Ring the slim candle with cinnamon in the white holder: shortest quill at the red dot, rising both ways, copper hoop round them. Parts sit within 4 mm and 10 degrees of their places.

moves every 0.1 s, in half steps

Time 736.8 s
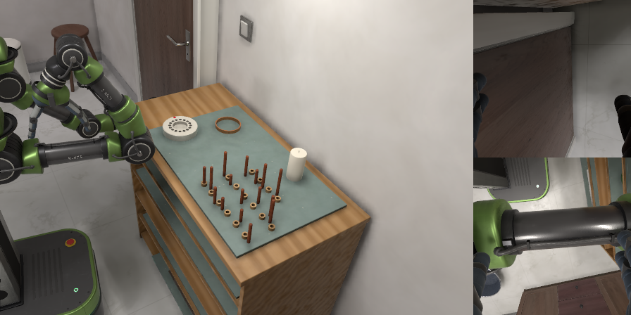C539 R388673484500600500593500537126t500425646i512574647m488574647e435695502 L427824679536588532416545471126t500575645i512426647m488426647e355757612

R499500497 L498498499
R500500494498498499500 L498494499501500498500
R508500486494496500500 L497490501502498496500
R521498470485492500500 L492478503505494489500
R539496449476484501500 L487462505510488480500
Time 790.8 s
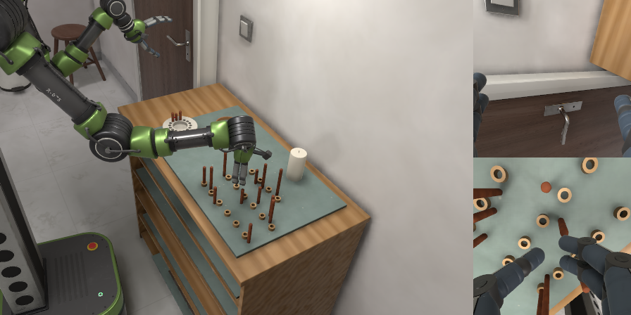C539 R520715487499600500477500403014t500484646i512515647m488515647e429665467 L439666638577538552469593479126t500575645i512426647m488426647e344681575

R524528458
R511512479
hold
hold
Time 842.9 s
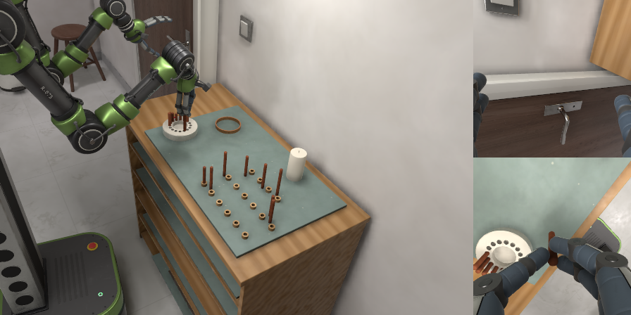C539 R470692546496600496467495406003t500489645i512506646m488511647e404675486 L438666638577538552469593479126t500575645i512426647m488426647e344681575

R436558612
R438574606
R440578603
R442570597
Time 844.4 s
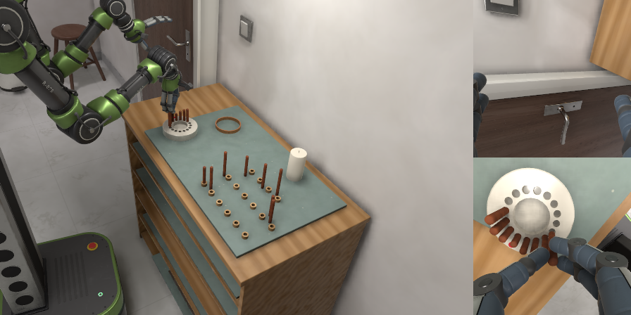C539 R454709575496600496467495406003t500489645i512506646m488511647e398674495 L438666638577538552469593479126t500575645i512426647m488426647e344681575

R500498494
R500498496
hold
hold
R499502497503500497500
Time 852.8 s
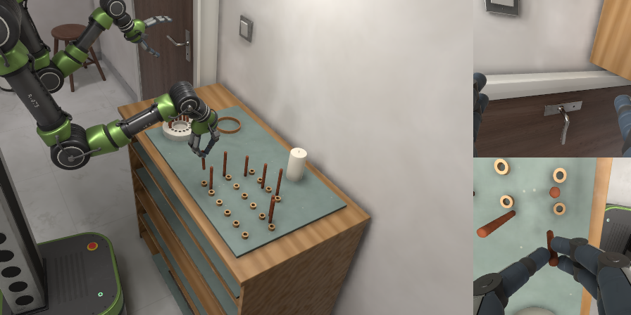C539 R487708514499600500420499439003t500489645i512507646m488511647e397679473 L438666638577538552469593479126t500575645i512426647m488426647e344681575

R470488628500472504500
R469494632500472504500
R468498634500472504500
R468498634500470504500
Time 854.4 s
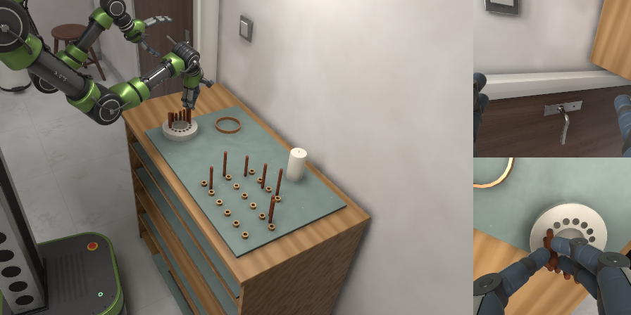C539 R472709584494600496462494408003t500489645i512507646m488511647e411664506 L438666638577538552469593479126t500575645i512426647m488426647e344681575

hold
hold
R499502497
R500504496
R500508496
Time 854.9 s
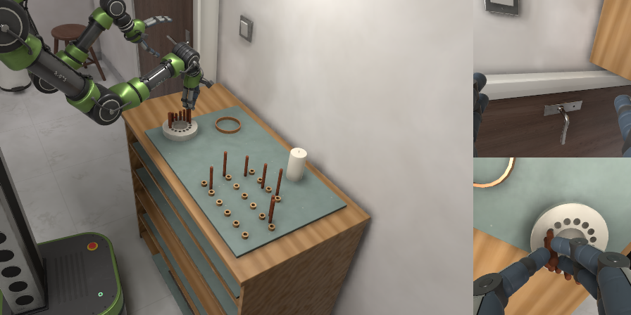C539 R472710584494600496462494408003t500489645i512507646m488511647e411664506 L438666638577538552469593479126t500575645i512426647m488426647e344681575

R500510496
R499510497
R499510497
R499508497
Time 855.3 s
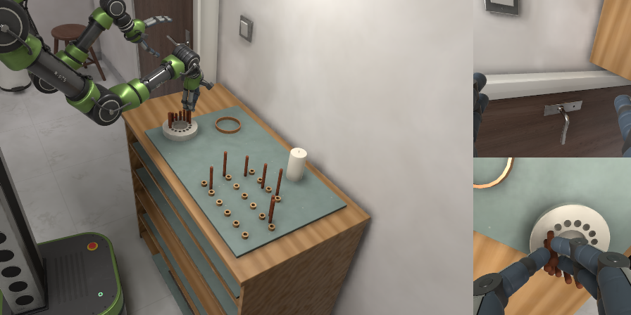C539 R472712584494600496462494408003t500489645i512507646m488511647e411664506 L438666638577538552469593479126t500575645i512426647m488426647e344681575

hold
hold
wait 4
Rt500502500m500495498
hold
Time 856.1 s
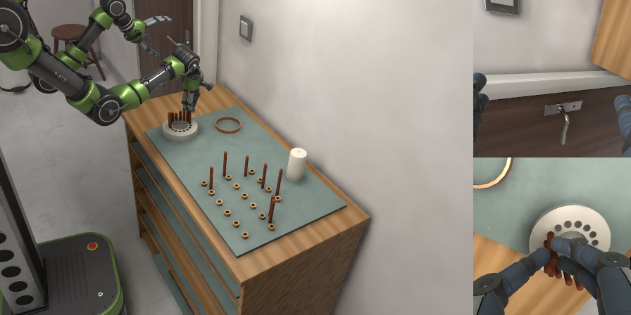C539 R472712584494600496462494408003t500489645i512507646m488511647e411664506 L438666638577538552469593479126t500575645i512426647m488426647e344681575

hold
R497504497
R497508497t500502499m500496499
R497510497t500501500m500499500
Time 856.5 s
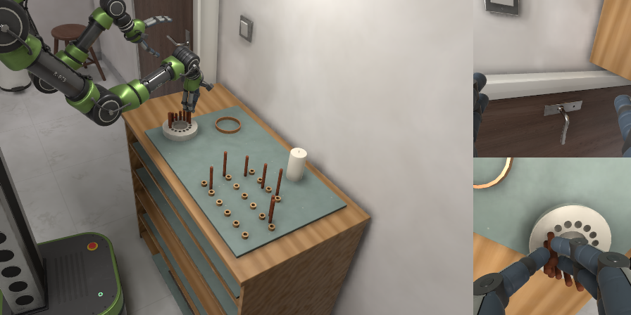C539 R472713584494600496462494408003t500489646i512507646m488511647e411665506 L438666638577538552469593479126t500575645i512426647m488426647e344681575

Rt500499500i500501500m500501500
Rt500497500i500503500m500502500
Rt500496500i500504500m500503499
Rt500495500i500505500m500504499
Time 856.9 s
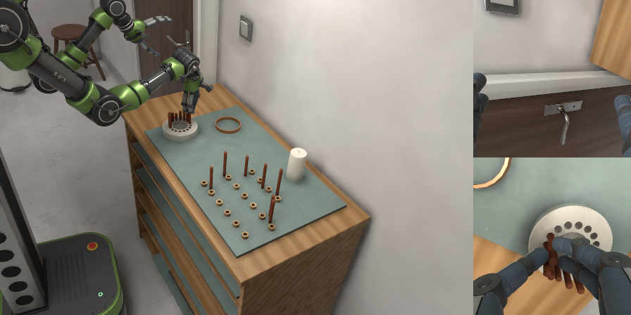C539 R472714584494600496462494408008t500487646i512510646m488513647e411665505 L438666638577538552469593479126t500575645i512426647m488426647e344681575

Rt500497500
Ri500503501m500502500
R500496496i500503501
R504490491
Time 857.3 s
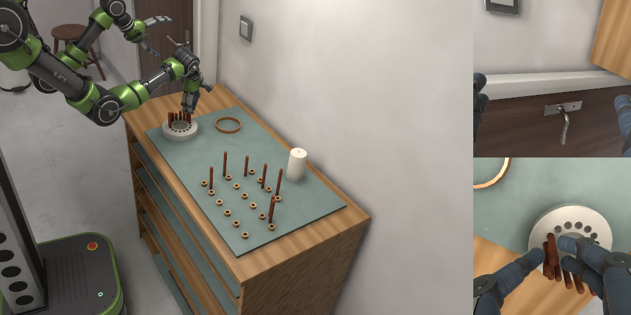C539 R472714584494600496462494408014t500484646i512514646m488516647e411665505 L438666638577538552469593479126t500575645i512426647m488426647e344681575

R510482482m500499500
R526472463
R544468441501500498500
R565476417
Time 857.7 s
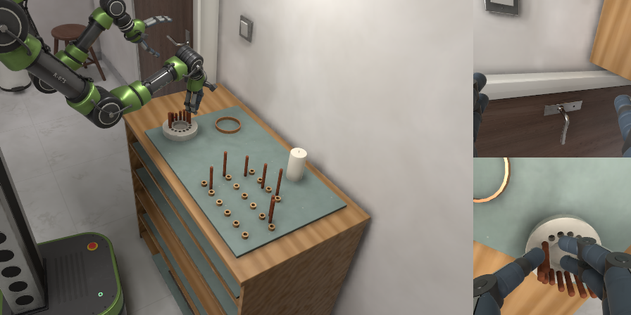C539 R476710578495600496462495408014t500484646i512515647m488515647e412665504 L438666638577538552469593479126t500575645i512426647m488426647e344681575

R577486400502500496500
R582494391502498496500
R586498388502498494500
R586498387
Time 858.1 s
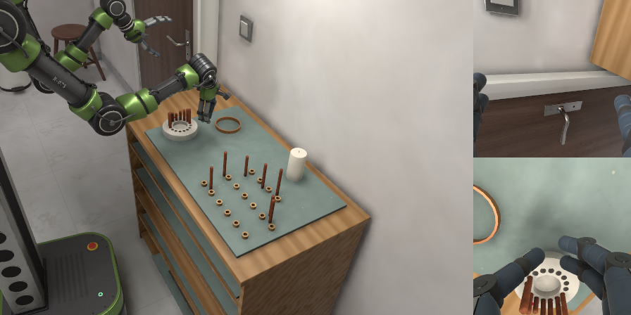C539 R490709561497600498463497407014t500484646i512515647m488515647e416666497 L438666638577538552469593479126t500575645i512426647m488426647e344681575

R586498388502500496500
R588498389502500496500
R588496389502500494500
R586498387
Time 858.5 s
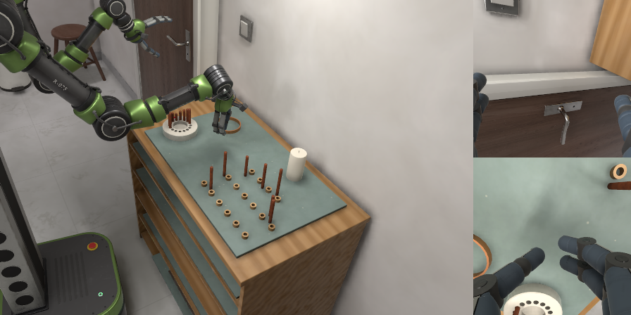C539 R503709546498600499463498407014t500484646i512515647m488515647e421665490 L438666638577538552469593479126t500575645i512426647m488426647e344681575

R586498387502500496500
R586498388
R584500392
R576506402
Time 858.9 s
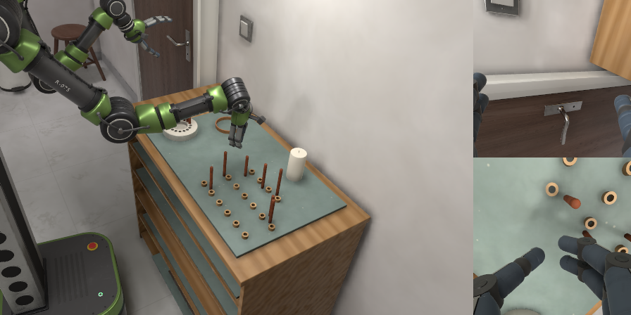C539 R518709527499600500463499407014t500484646i512515647m488515647e429662484 L438666638577538552469593479126t500575645i512426647m488426647e344681575

R563512416
R544512442
R525508465
hold
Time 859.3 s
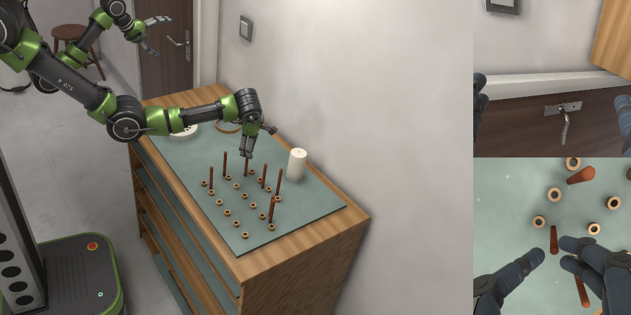C539 R526711518499600500463499407014t500484646i512515647m488515647e435658480 L439666638577538552469593479126t500575645i512426647m488426647e344681575

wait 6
R496498500
hold
hold
hold
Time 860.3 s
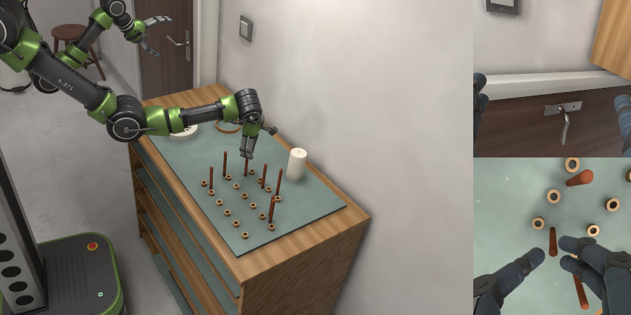C539 R526711517500600499463499407014t500484646i512515647m488515647e435658480 L438666638577538552469593479126t500575645i512426647m488426647e344681575

R498510499
R498522499503500499500t500502500i500499500m500499500
R498526499t500503499m500498500
R498522499t500501500m500499500
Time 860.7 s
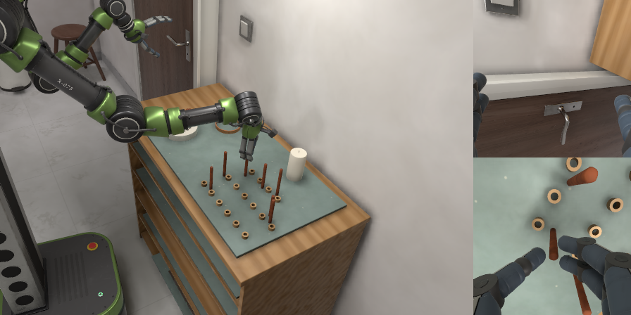C539 R526714517500600500463500407012t500485646i512514647m488514647e435658480 L438666638577538552469593479126t500575645i512426647m488426647e344681575

Rt500501500i500499500m500499500
hold
hold
Rt500505500i500496500m500496500
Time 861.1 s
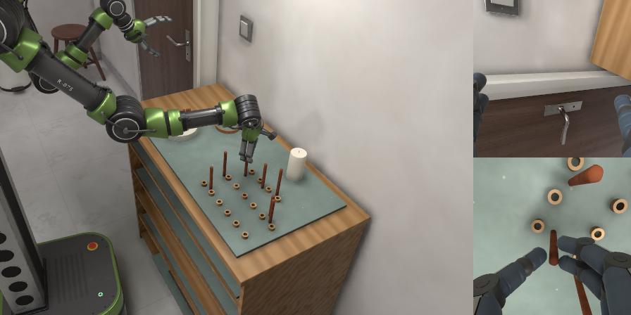C539 R526716517500600501463501407011t500486646i512514647m488513647e435658480 L438666638577538552469593479126t500575645i512426647m488426647e344681575

R498500499t500506500i500495500m500495500
Rt500506500i500495500m500495500
Rt500500499i500495500m500499500
Rt500499499i500495500
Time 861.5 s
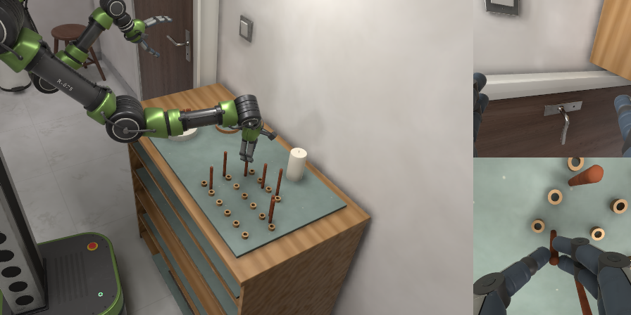C539 R526716517500600501463501407004t500490646i512508647m488512648e435658480 L438666638577538552469593479126t500575645i512426647m488426647e344681575

Rt500504498i500499499m500496498
R496498498
R492490503t500505499m500497499
R483480510m500496499
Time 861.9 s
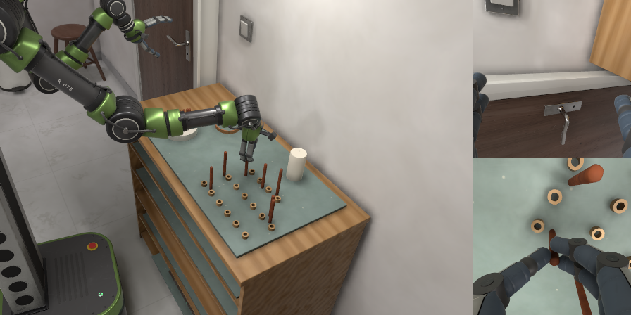C539 R526716517500600501463501407002t500491645i512507646m488512647e435658480 L438666638577538552469593479126t500575645i512426647m488426647e344681575

R460460529499500502500
R437446547
R417442565497498501500
R401452576497498501500
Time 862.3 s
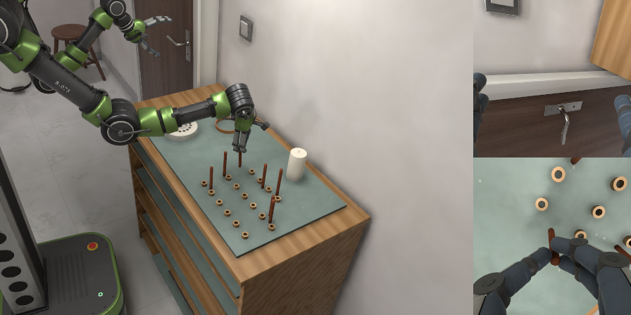C539 R518709523500600500463500407002t500491645i512507646m488512648e429662482 L438666638577538552469593479126t500575645i512426647m488426647e344681575

R390468582497498503500
R386484587498498504500
R385494588498498504500
R385498588498498504500
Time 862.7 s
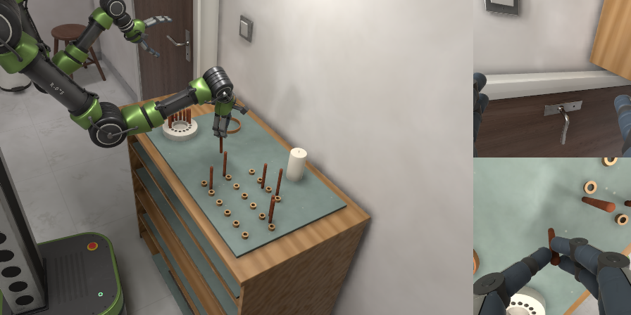C539 R503705535499600499464498407002t500491645i512507646m488512648e419668486 L438666638577538552469593479126t500575645i512426647m488426647e344681575

R385498588498498504500
R383498588498496504500
R383498588
R383498588
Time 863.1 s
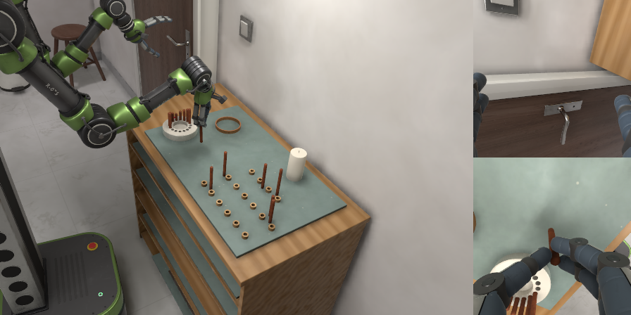C539 R485705549497600497465497406002t500491645i512507646m488512648e409672489 L438666638577538552469593479126t500575645i512426647m488426647e344681575

R383500588499498502500
R386500587499498502500
R396508578
R411514567
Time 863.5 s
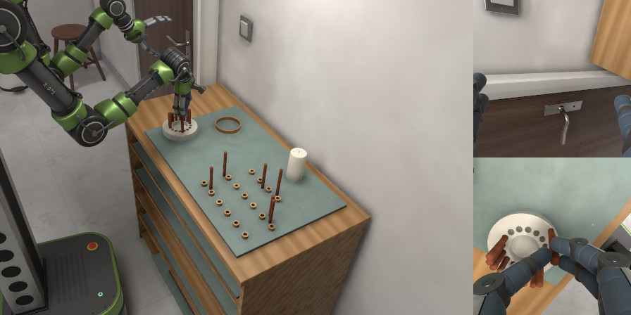C539 R466705564497600497466496406002t500491645i512507646m488512648e402674492 L438666638577538552469593479126t500575645i512426647m488426647e344681575

R437514547502498501500
R461508527
R480504511
R492500503
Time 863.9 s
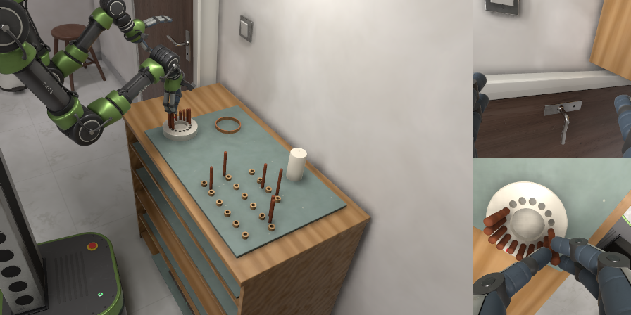C539 R456707572496600497467496406002t500491645i512507646m488512648e398674493 L438666638577538552469593479126t500575645i512426647m488426647e344681575

hold
hold
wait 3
R500498496
hold
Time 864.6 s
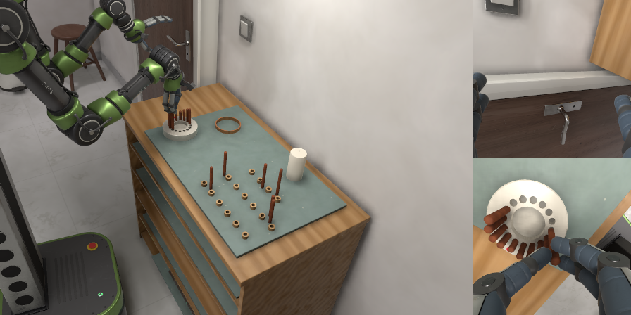C539 R456707572496600497467496406002t500491645i512507646m488512648e398674493 L438666638577538552469593479126t500575645i512426647m488426647e344681575

hold
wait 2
R498500499499500502500
R497502501498500504500
R497504501
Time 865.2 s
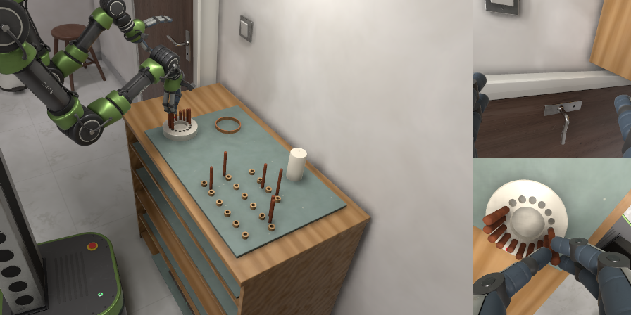C539 R456707572495600497467495406002t500491645i512507646m488512648e399674494 L438666638577538552469593479126t500575645i512426647m488426647e344681575

R498506499498500504500
R498508499
R499508497
R499510497
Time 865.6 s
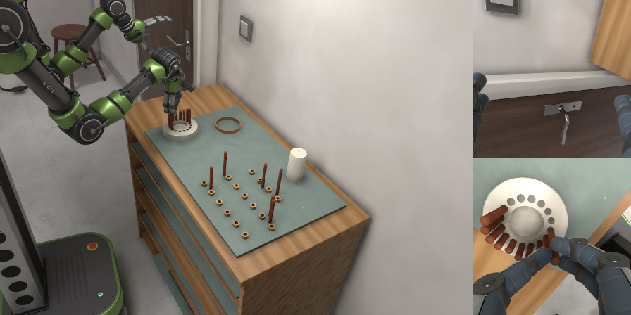C539 R456708572494600496467494406002t500491645i512507646m488512648e399674494 L438666638577538552469593479126t500575645i512426647m488426647e344681575

R499512497
hold
hold
hold
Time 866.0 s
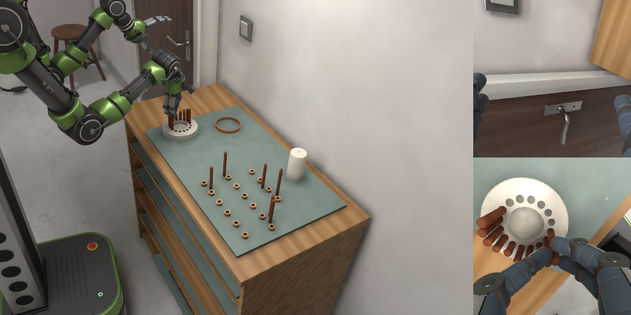C539 R456710572494600496467494406002t500491645i512507646m488512648e399674494 L438666638577538552469593479126t500575645i512426647m488426647e344681575

hold
R499506497
R499510497t500501499m500496498
R499510497t500501500m500499500
Rt500499500i500501500m500501500
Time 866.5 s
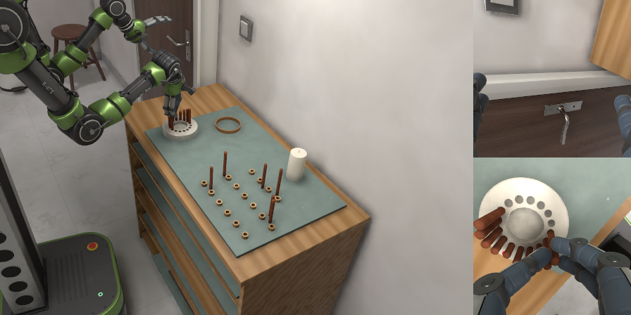C539 R456711572494600496467494406002t500491645i512507646m488512648e399674494 L438666638577538552469593479126t500575645i512426647m488426647e344681575

Rt500498500i500503500m500502500
Rt500497500i500504500m500504500
Rt500495500i500505500m500505500
Rt500495500i500505500m500502499
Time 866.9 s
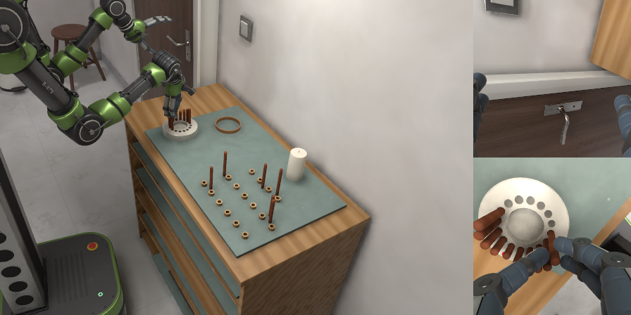C539 R456712572494600496467494406009t500488646i512511646m488516648e399674493 L438666638577538552469593479126t500575645i512426647m488426647e344681575

Ri500504501m500500499
Rm500498499
R502490496
R506478492
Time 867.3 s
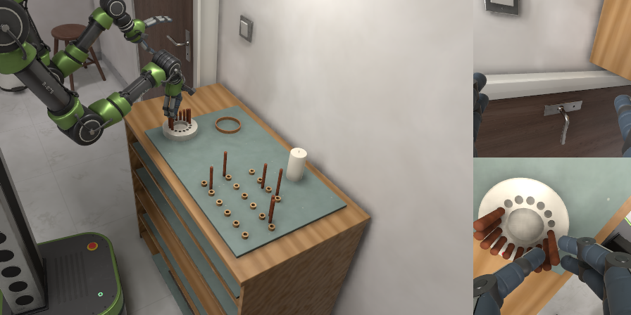C539 R456711572494600496467494406014t500484646i512515647m488516647e399674494 L438666638577538552469593479126t500575645i512426647m488426647e344681575

R520464472502502501500
R539456449503504499500
R559462421501506498500
R577476400501508498500
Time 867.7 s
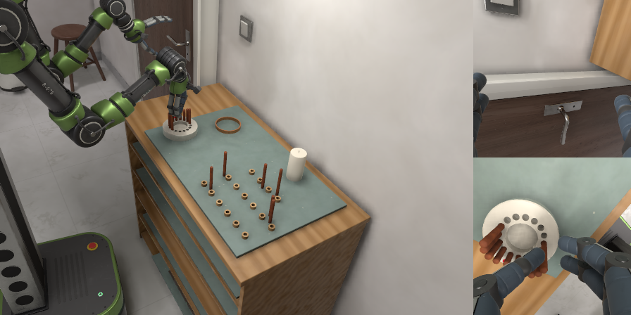C539 R463705564494600497465495406014t500484646i512515647m488515647e401674492 L438666638577538552469593479126t500575645i512426647m488426647e344681575

R586488387501510498500
R591496380501510498500
R591498380501510498500
R591498380501510498500
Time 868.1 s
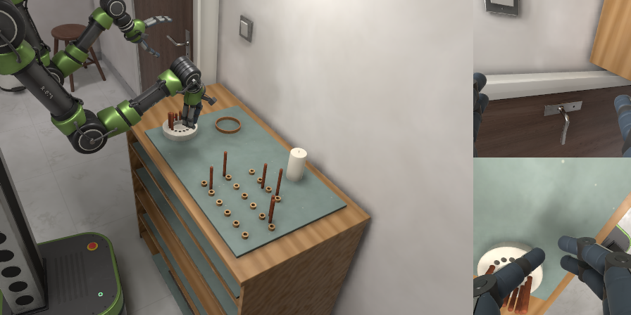C539 R478705545495600498460496408014t500484646i512515647m488515647e404675486 L438666638577538552469593479126t500575645i512426647m488426647e344681575

R593498381500510496500
R593498381500510496500
R593500381500510496500
R591500380502510496500
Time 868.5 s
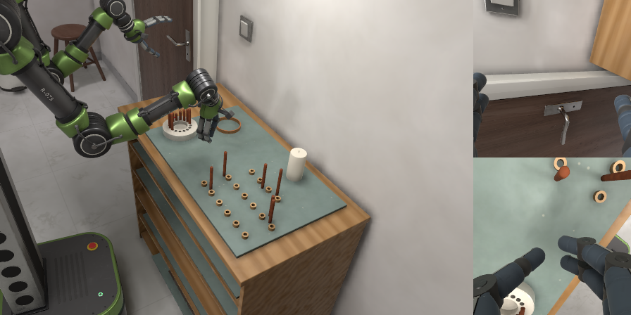C539 R493705527496600499455497411014t500484646i512515647m488515647e410674481 L438666638577538552469593479126t500575645i512426647m488426647e344681575

R591498380502510496500
R591498380502510496500
R591498380500510496500
R591498380500510496500
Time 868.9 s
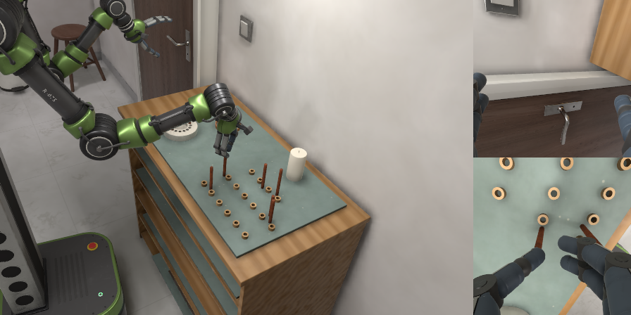C539 R508705508498600500450499413014t500484646i512515647m488515647e418671475 L438666638577538552469593479126t500575645i512426647m488426647e344681575

R591498380499510497500
R591498380501510498500
R593498381501510498500
R593498381502510496500
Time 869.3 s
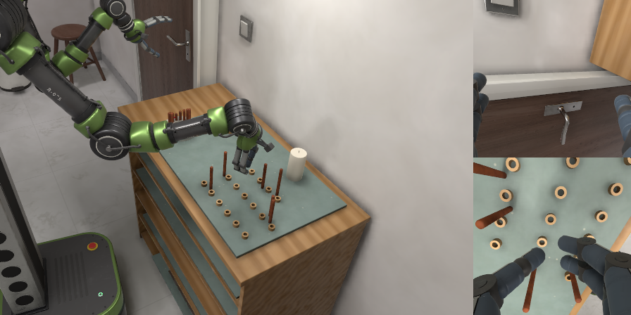C539 R523705489498600500446500416014t500484646i512515647m488515647e428665469 L438666638577538552469593479126t500575645i512426647m488426647e344681575

R591500382499510497500
R588504383499510497500
R582514391499508497500
R573524403499508497500
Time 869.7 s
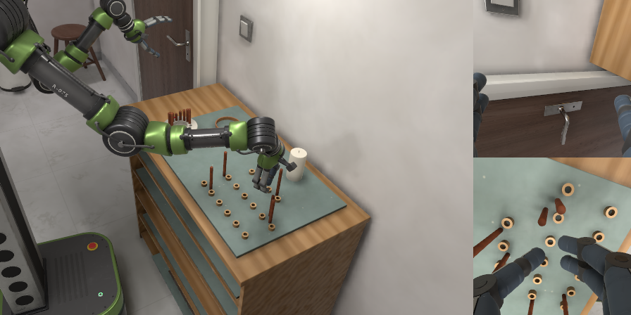C539 R538707471499600500441500419014t500484646i512515647m488515647e440655462 L438666638577538552469593479126t500575645i512426647m488426647e344681575

R553524429
R532514455
R514506478
hold
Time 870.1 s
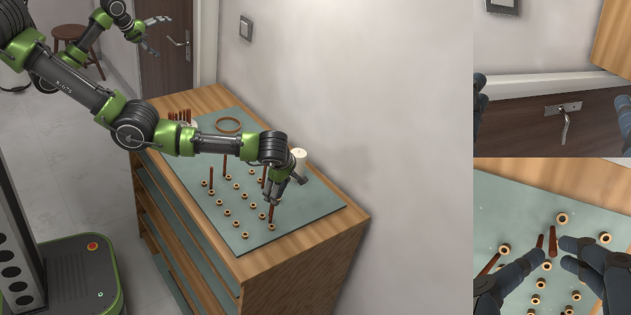C539 R544710463500600500440500420014t500484646i512515647m488515647e447647457 L439666638577538552469593479126t500575645i512426647m488426647e344681575

hold
hold
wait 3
R497496503
R496496505
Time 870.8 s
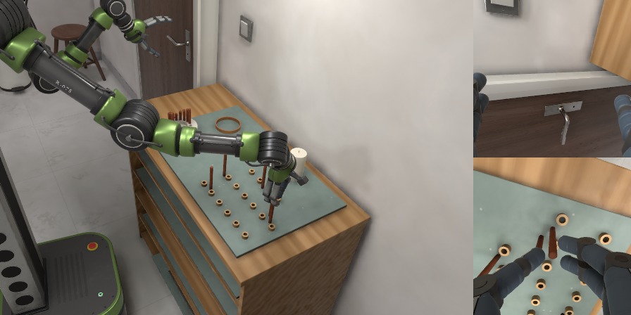C539 R544710463500600500440500420014t500484646i512515647m488515647e447647457 L439666638577538552469593479126t500575645i512426647m488426647e344681575

hold
hold
hold
hold
R496508500
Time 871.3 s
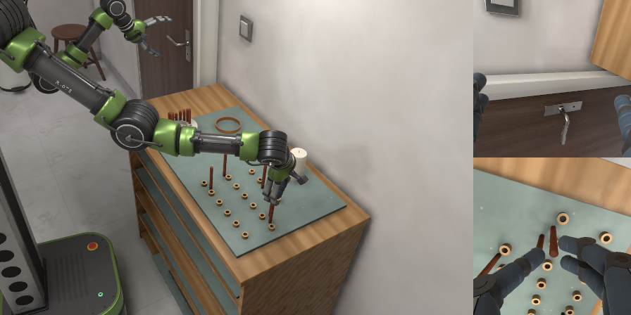C539 R544709464500600500440500420014t500484646i512515647m488515647e447647458 L438666638577538552469593479126t500575645i512426647m488426647e344681575

R496518498t500501500i500499500m500499500
R496524498t500502499m500498499
R496520498t500501500m500499500
R497512501t500502499i500499499m500498499
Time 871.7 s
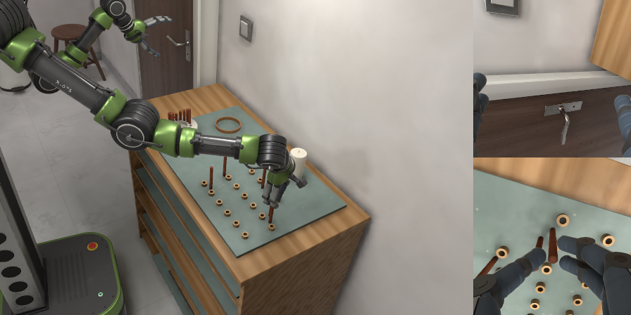C539 R544713463500600500440500420012t500485645i512514647m488514646e448646457 L439666638577538552469593479126t500575645i512426647m488426647e344681575

Rt500501500m500499500
Ri500499500
Rt500502501i500498501m500498501
Rt500504501i500497501m500496501
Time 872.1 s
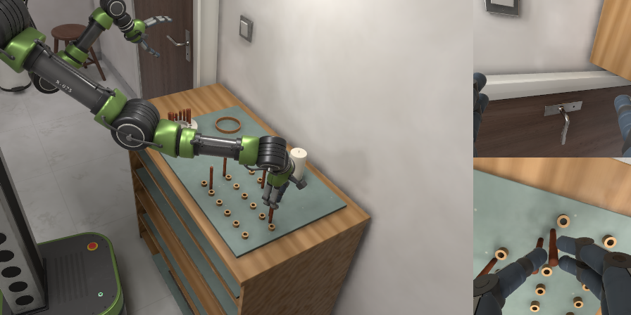C539 R544714463500600500440500420010t500486645i512513646m488513646e448646458 L439666638577538552469593479126t500575645i512426647m488426647e344681575

Rt500504500i500496500m500495500
Rt500505500i500495500m500494500
Rt500501500i500495500m500499499
Ri500495500
